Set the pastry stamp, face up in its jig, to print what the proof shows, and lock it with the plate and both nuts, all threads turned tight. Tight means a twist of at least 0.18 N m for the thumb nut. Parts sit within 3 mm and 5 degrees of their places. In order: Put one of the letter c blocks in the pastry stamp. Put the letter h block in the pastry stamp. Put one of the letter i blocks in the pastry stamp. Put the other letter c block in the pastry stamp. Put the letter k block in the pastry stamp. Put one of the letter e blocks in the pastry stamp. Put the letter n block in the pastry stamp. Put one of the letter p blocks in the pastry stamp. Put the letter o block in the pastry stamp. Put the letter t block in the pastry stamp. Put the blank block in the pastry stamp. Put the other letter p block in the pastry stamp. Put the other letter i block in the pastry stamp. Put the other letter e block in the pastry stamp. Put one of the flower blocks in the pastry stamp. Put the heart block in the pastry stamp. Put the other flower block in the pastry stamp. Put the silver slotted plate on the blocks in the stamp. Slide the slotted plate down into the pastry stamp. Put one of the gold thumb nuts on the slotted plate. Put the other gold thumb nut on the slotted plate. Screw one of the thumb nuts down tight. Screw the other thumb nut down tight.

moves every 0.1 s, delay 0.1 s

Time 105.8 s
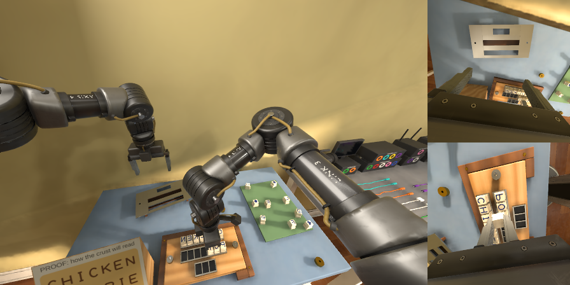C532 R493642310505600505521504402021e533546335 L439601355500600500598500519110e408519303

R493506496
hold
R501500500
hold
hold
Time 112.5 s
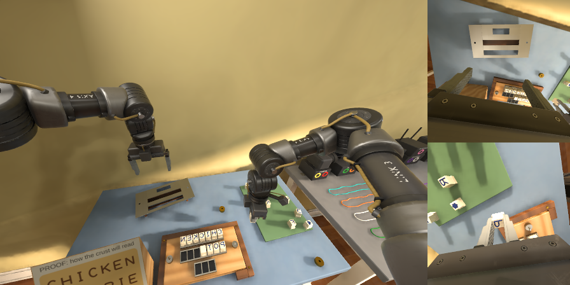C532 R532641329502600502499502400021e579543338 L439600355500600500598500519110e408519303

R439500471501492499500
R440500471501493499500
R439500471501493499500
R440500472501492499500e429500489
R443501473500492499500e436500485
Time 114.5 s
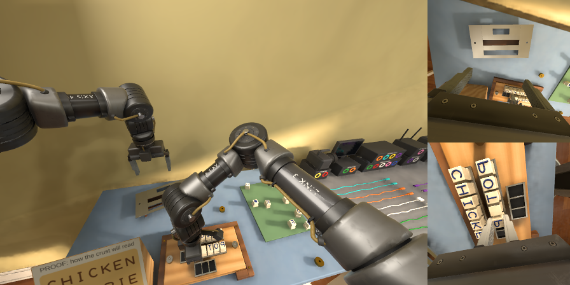C532 R483653307503600502520502402021e527555334 L439600355500600500598500519110e408519303

hold
R500500500500500500500
hold
R500500500500500500510
hold
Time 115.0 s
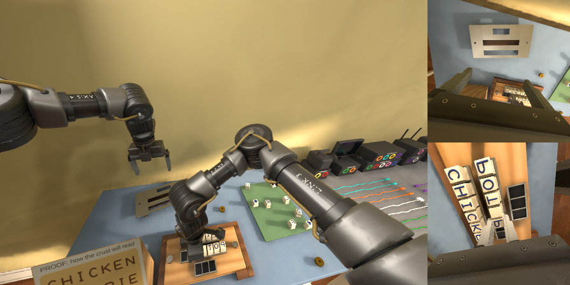C532 R484653307501600500520500402021e529555334 L439601355500600500598500519110e408519303

hold
R500500500
R500498500
R500486500
R502473503500499500500
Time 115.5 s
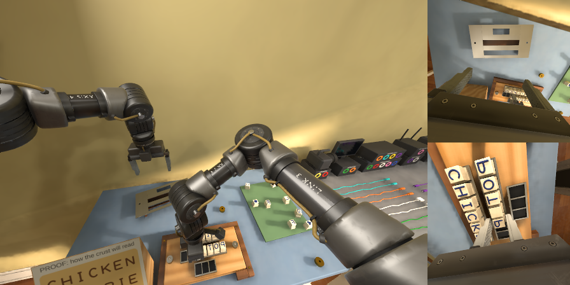C532 R484653307501600500520500402031e529554334 L439601355500600500598500519110e408519303

R514472517500493500500e521473505
R527481533500486500500e537477509
R537493546499481500500e549485511
R542500553499478500500
R543504554500477500500
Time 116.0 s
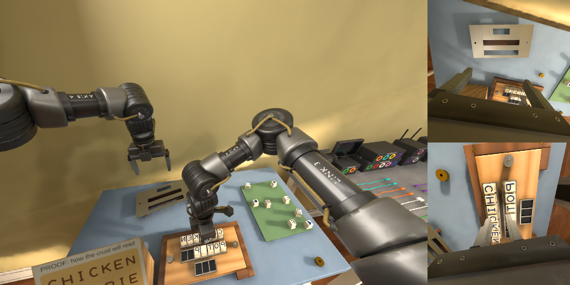C532 R495643321501600500540500408031e548544339 L439600355500600500598500519110e408519303

R542504553500477500500
R543503554500477500500
R542503553500477500500e536494499
R543504554501477500500
R543504554501476500500
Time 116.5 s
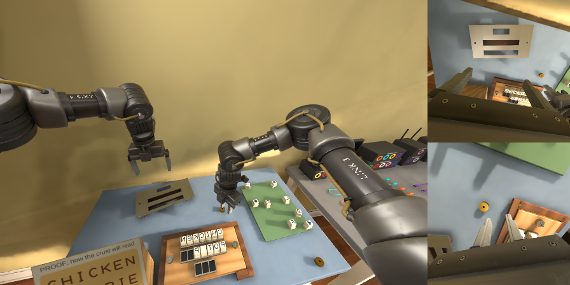C532 R517645349501600500573499432031e568542339 L439600355500600500598500519110e408519303

R542503553501477500500e524505498
R542503555500477500500e522512499
R542504553500477500500e515515500
R540505550500478500500e507516501
R531510538501483500500e500519501
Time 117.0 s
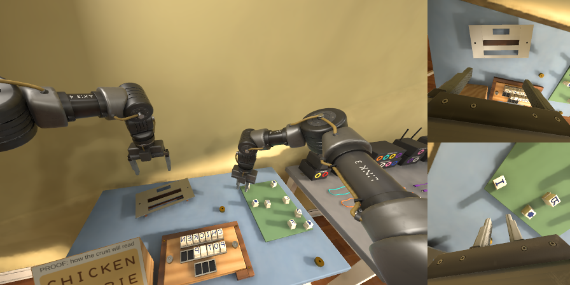C532 R539647377500600500594500467031e577548339 L439600355500600500598500519110e408519303

R518514523501489500500e496519502
R508510511e497513501
hold
hold
hold
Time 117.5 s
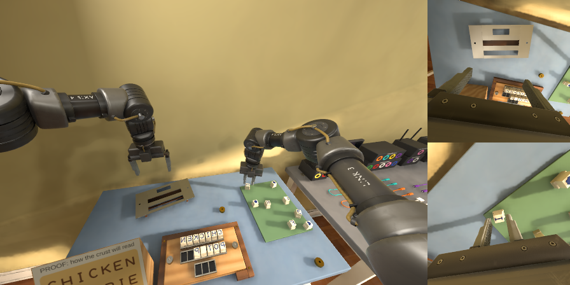C532 R546652386500600500598500480031e576554339 L439601355500600500598500519110e408519303

hold
hold
R499507499500499500500
R499513499
R500516499
